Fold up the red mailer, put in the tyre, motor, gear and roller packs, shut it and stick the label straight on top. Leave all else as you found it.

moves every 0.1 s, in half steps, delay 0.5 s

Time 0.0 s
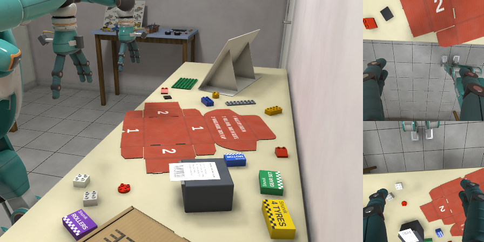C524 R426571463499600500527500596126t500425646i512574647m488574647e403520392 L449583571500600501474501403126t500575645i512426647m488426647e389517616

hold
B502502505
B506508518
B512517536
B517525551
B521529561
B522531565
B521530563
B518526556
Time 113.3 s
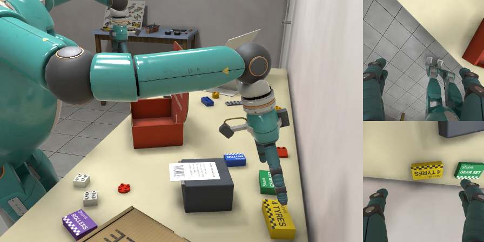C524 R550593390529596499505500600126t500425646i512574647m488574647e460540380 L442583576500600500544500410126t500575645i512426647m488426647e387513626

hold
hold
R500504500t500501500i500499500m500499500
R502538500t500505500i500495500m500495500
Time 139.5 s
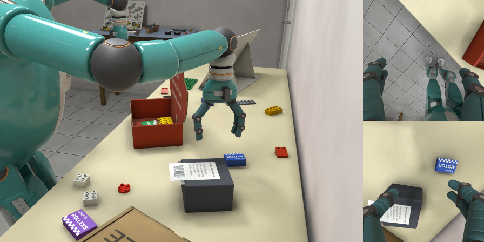C524 R529598446500600497598501521089t500446646i512552647m488552647e473541399 L441583576500600500544500410126t500575645i512426647m488426647e387513626

hold
R498524500500494500500t500504500i500496500m500497500
R498548498500490500500t500505500m500496500
R496558496500490500500t500505500i500496500
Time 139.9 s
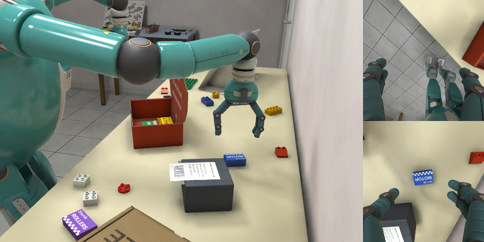C524 R540601455499600500600501500089t500446646i512552647m488552647e478542414 L441583576500600500544500410126t500575645i512426647m488426647e387513626

R498554498500490498500t500501500i500501500m500501500
R498550498t500502500i500498500m500498500
R498546500500498500500t500501500
R500544500t500501500i500498500m500498500
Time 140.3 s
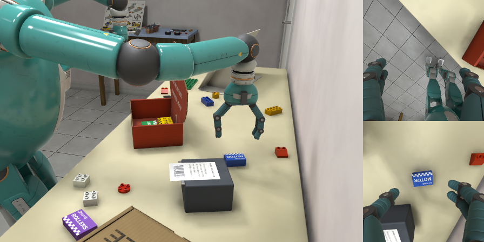C524 R539606455499600500600501504084t500449646i512550647m488550647e477545414 L441583576500600500544500410126t500575645i512426647m488426647e387513626

R500542500t500504500i500495500m500496500e499512508
R500524500t500501500i500499500m500499500
Rt500504500i500497500m500497500
Rt500499500i500502500m500501500
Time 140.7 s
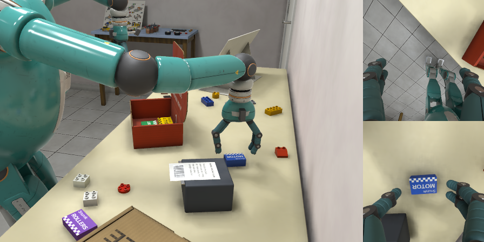C524 R539617454500600500600500509080t500451646i512548647m488548647e476550415 L441583576500600500544500410126t500575645i512426647m488426647e387513626

hold
Rt500502500i500496500m500496500
Rt500504500
hold
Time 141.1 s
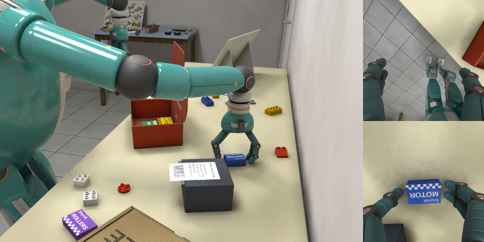C524 R539622454500600500600500509075t500453646i512545647m488546647e476552416 L441583576500600500544500410126t500575645i512426647m488426647e387513626

Rt500504500i500495500m500495500
Rt500504500i500495500m500495500
Rt500504500i500495500m500495500
Rt500505500i500495500m500495500
Rt500505500i500495500m500495500
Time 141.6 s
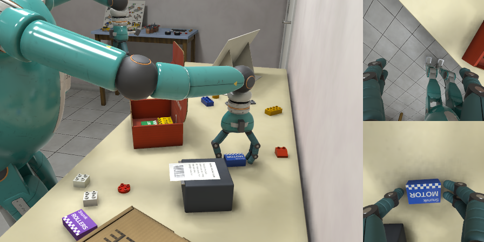C524 R539622454500600500600500509069t500456646i512542647m488543647e476552416 L441583576500600500544500410126t500575645i512426647m488426647e387513626

Rt500505500i500495500m500495500
Rt500505500i500495500m500495500
Rt500501500i500499500m500499500
Rt500505499i500497499m500497499
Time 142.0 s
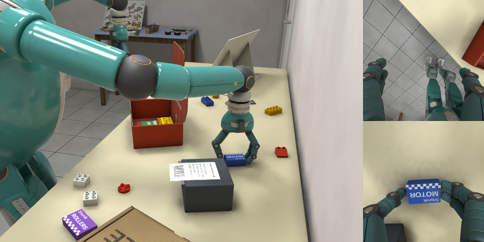C524 R539622454500600500600500509058t500462646i512536647m488537647e476552416 L441583576500600500544500410126t500575645i512426647m488426647e387513626

Rt500508499i500495499m500495499
Rt500510498i500493499m500493499
hold
Rt500510498i500492499m500492499
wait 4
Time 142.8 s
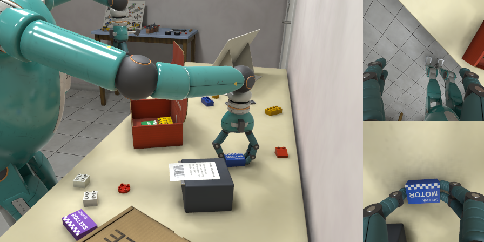C524 R539622454500600500600500509052t500465646i512534647m488534647e476552416 L441583576500600500544500410126t500575645i512426647m488426647e387513626

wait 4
R500494500
R500456500
R500412498500498500500
R493394491500494500500
R480404480500490500500
R460428458500478500500
R440454438500466502500
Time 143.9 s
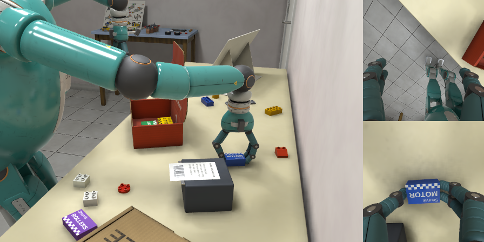C524 R539616454500600500600500509052t500465645i512534647m488534647e476550415 L441583576500600500544500410126t500575645i512426647m488426647e387513626

R423480435500460502500e456478402
R411490448500456500500e449476407
R399496474500454502500
R395494494500454502500
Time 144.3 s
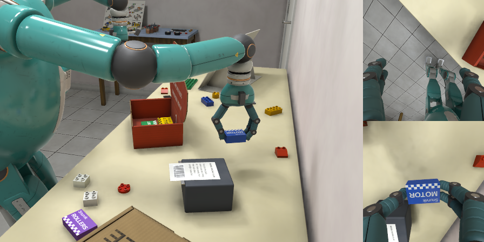C524 R534598450501600500598499518052t500465645i512534647m488534647e475542404 L441583576500600500544500410126t500575645i512426647m488426647e387513626

R393498512500456502500
R398496526500456502500
R410498549500454502500
R425502572500454502500
